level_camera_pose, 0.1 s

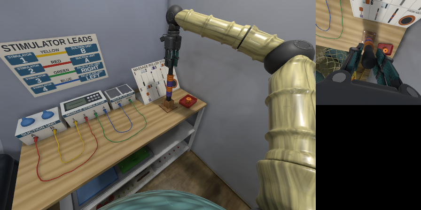R 81 262 708, 0 100 0, 84 0 55, 36. Head -9 40. Camera 615, 0 65 76, 100 0 0
R520566427500600500584500555036 E500500

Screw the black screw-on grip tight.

R520566427500600500589500546023
